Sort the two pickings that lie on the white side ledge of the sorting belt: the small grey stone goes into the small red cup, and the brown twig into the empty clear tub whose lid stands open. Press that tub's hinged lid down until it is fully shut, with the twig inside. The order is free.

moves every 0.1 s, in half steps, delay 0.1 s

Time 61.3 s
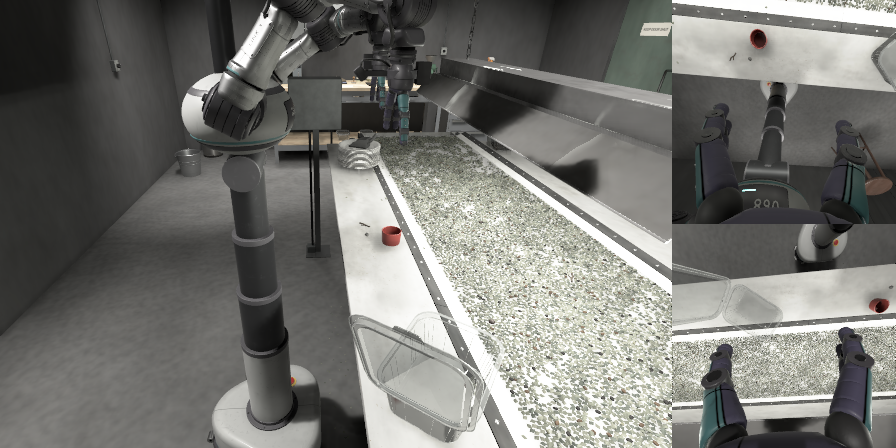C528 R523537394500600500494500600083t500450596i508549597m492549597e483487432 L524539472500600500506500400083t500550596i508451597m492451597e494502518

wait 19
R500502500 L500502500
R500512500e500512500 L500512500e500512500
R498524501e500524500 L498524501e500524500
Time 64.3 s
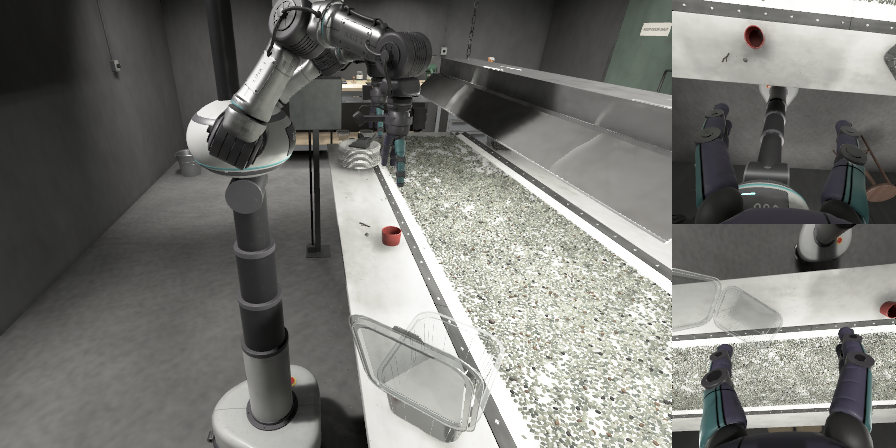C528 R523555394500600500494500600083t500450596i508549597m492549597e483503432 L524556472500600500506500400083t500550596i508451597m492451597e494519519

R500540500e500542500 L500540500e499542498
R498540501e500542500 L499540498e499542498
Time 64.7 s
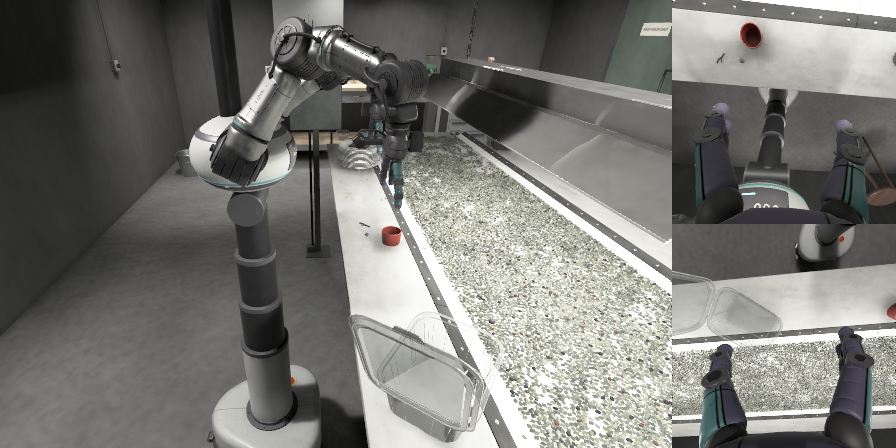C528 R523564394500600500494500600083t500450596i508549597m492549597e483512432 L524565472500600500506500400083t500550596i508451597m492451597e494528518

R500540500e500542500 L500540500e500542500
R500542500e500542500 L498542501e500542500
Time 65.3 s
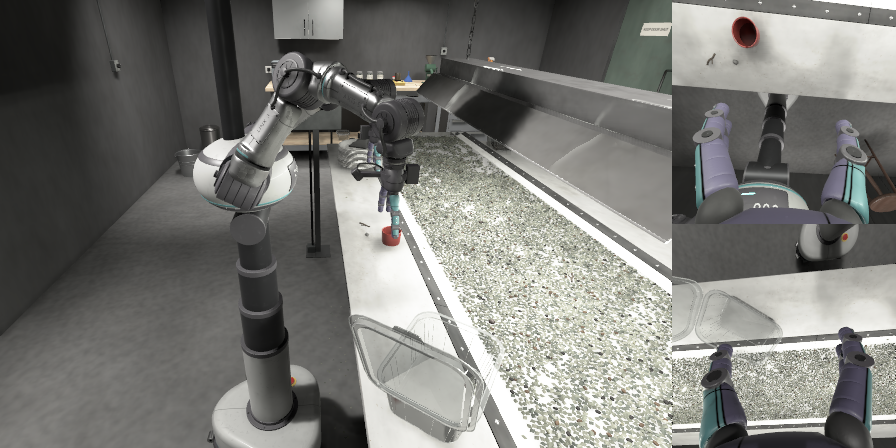C528 R523577394500600500494500600083t500450596i508549597m492549597e483526432 L524579472500600500506500400083t500550596i508451597m492451597e494541518

R500530500e497538499 L498530501e497536499
R500518500e497530499 L498518501e497526497
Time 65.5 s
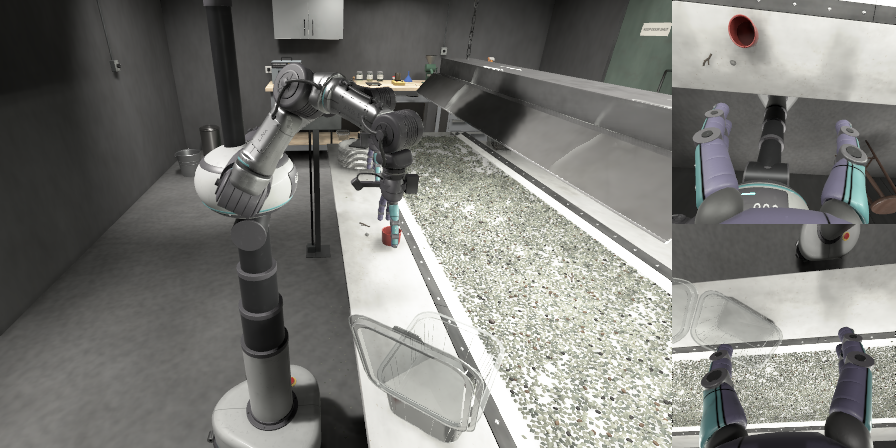C528 R523582394500600500494500600083t500450596i508549597m492549597e483530432 L524583472500600500506500400083t500550596i508451597m492451597e494546518

hold
hold
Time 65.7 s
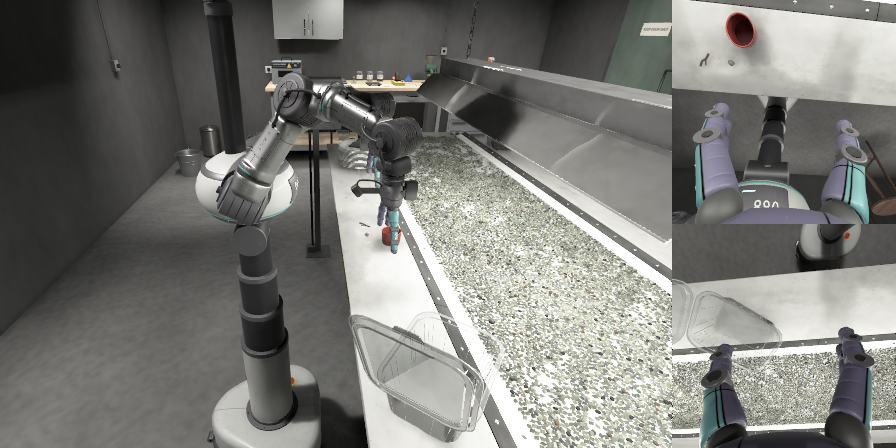C528 R523584394500600500494500600083t500450596i508549597m492549597e483534432 L524585472500600500506500400083t500550596i508451597m492451597e493549518

hold
L500502500
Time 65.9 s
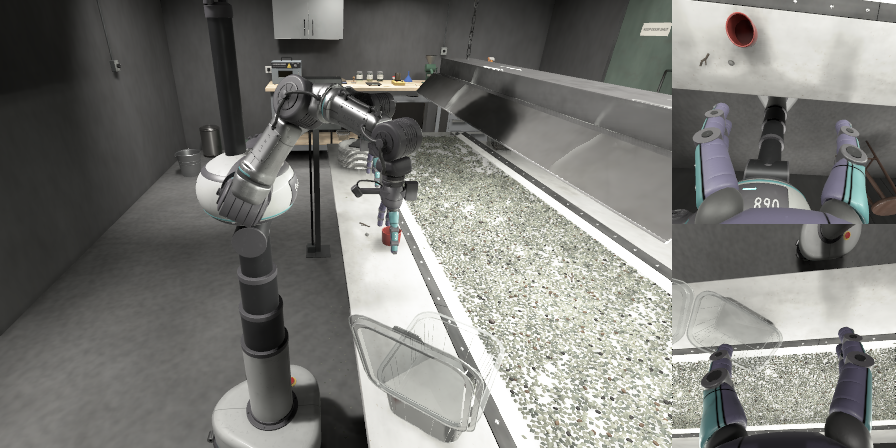C528 R523584394500600500494500600083t500450596i508549597m492549597e483534432 L524585472500600500506500400083t500550596i508451597m492451597e493549518

hold
L499502503t500498500i500502500m500502500
L501512513500506500500t500494500i500506500m500506500
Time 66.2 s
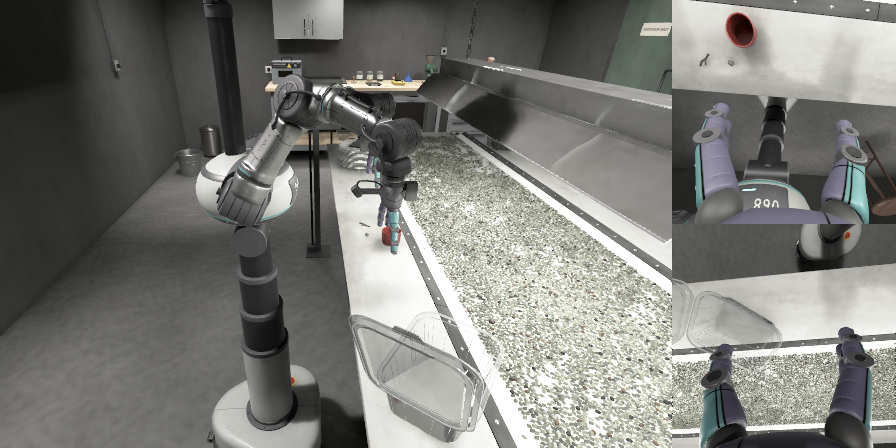C528 R523584394500600500494500600083t500450596i508549597m492549597e483534432 L524585472500600500506500400083t500550596i508451597m492451597e493549518

L501522523500510500500t500491499i500509499m500509499
L500532535500514500500t500490495i500510495m500510495
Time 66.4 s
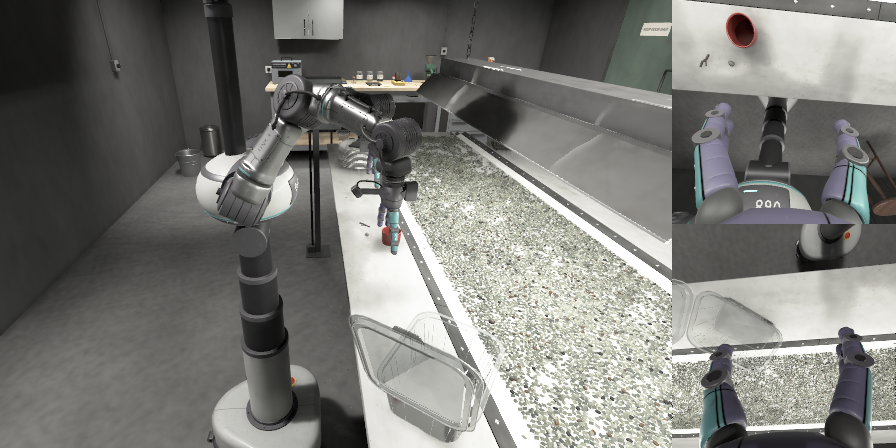C528 R523584394500600500494500600083t500450596i508549597m492549597e483534432 L524586473500600500505500400083t500548596i508453597m492453597e494549519

L500540541500518500500t500490492i500510492m500510492
L501546548500522500500t500491491i500511490m500511490
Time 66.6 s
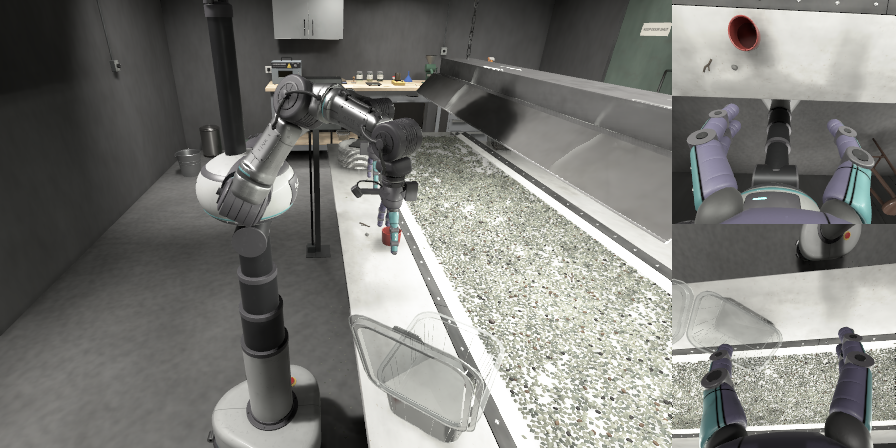C528 R523584394500600500494500600083t500450596i508549597m492549597e483534432 L524590476500600500500500400069t500541595i508460596m492460596e494550523

L501550549500522500500t500491492i500510492m500510492
L501550549500522500500t500491495i500510495m500510495
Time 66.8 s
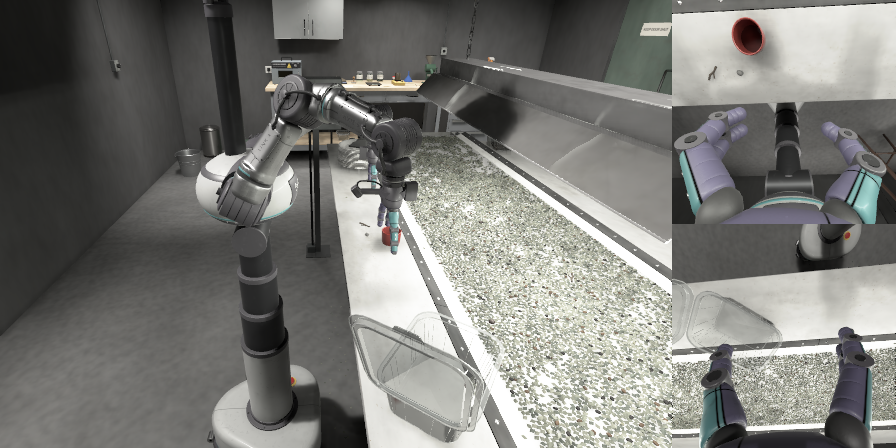C528 R523584394500600500494500600083t500450596i508549597m492549597e483534432 L524593480500600500494500400059t500536591i508466592m492466592e495552529

L500548550500522500500t500491497i500510497m500510497
L500548552500522500500t500492499i500510499m500509499
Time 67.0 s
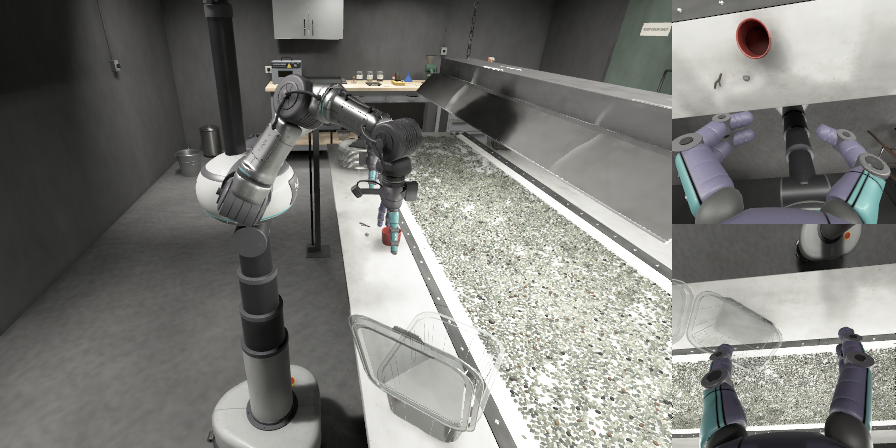C528 R523584394500600500494500600083t500450596i508549597m492549597e483534432 L524600487500600500484500401044t500529585i508474586m492474586e495555534

L500550550500524500500t500491499i500505499m500505499
L501550549500522500500t500494500i500504500m500504500
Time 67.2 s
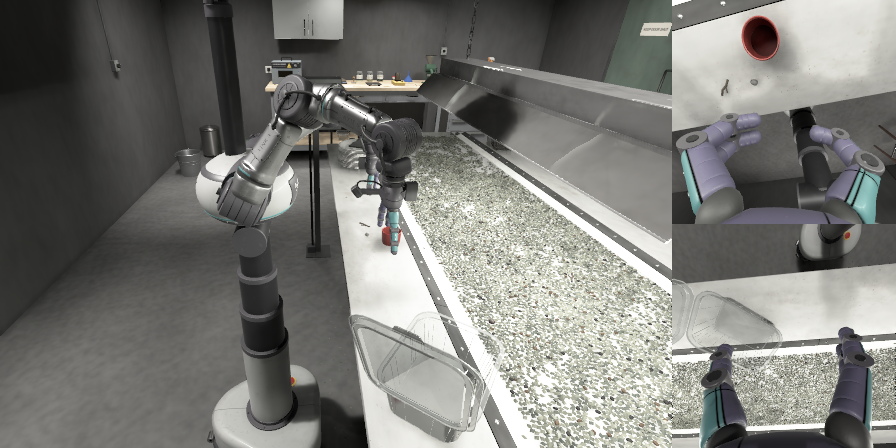C528 R523584394500600500494500600083t500450596i508549597m492549597e483534432 L524604491500600500478500403036t500525584i508478585m492478585e495557539

L501548549500522500500t500498500m500503500
L502548551500522500500
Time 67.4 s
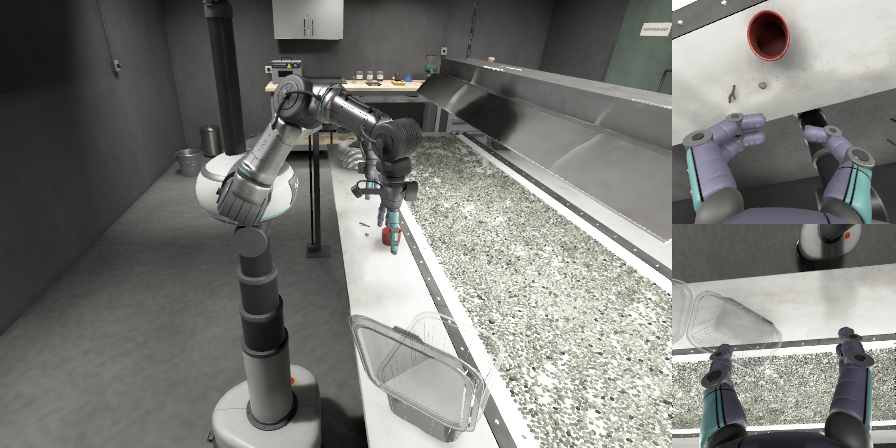C528 R523584394500600500494500600083t500450596i508549597m492549597e483534432 L525611497500600500467500406027t500519584i508482585m492481585e495560544

L502548551500522500500t500499500
L500548550500522500500t500498499i500503499m500503499
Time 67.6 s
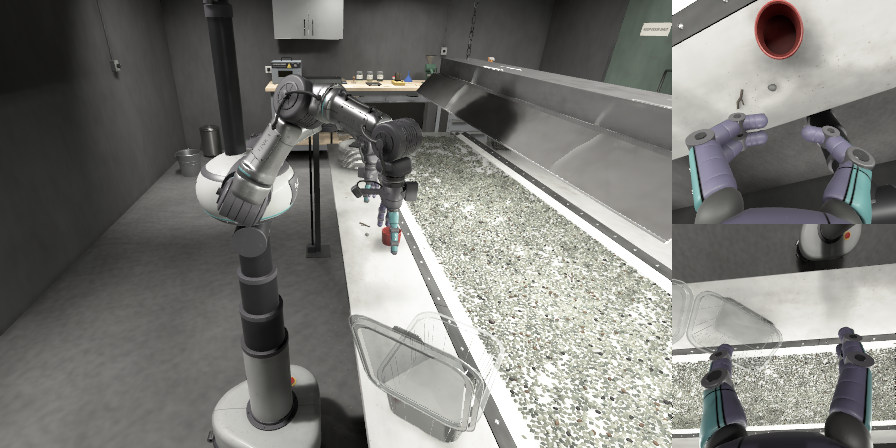C528 R523584394500600500494500600083t500450596i508549597m492549597e483534432 L525616503500600499460500409025t500519584i508483585m492483585e494563548

L500548550500522500500t500492496i500508497m500508497
L501548549502522499500t500499500i500501500m500501500
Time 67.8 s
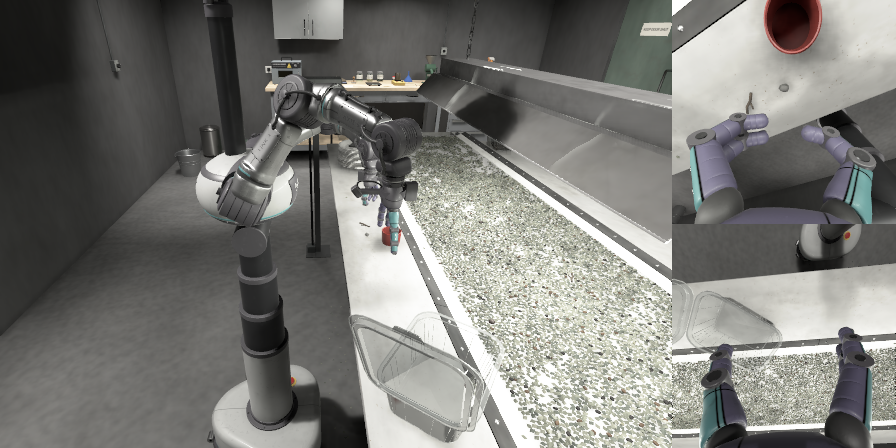C528 R523584394500600500494500600083t500450596i508549597m492549597e483534432 L525621508500600499452500412023t500518584i508484585m492484585e492566552

L501548549502522499500i500498501m500498501
L501542543500520500500
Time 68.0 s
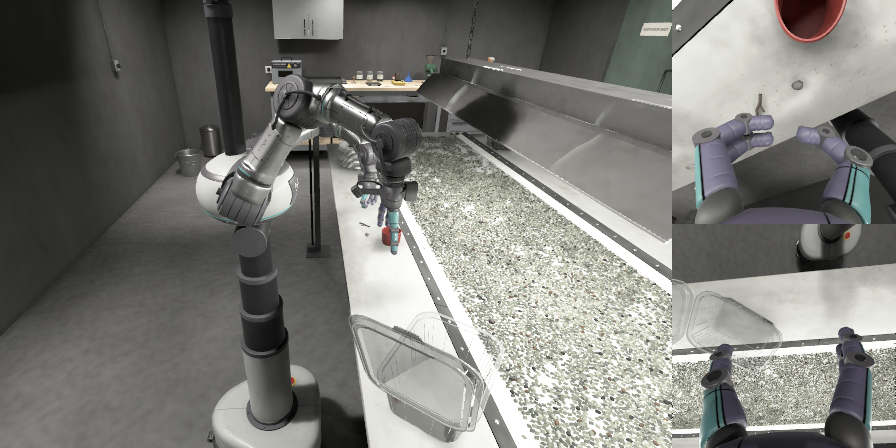C528 R523584394500600500494500600083t500450596i508549597m492549597e483534432 L525627514500600500445500416015t500514582i508488583m492488583e491569555

L500536537500516500500
L501528528500512500500
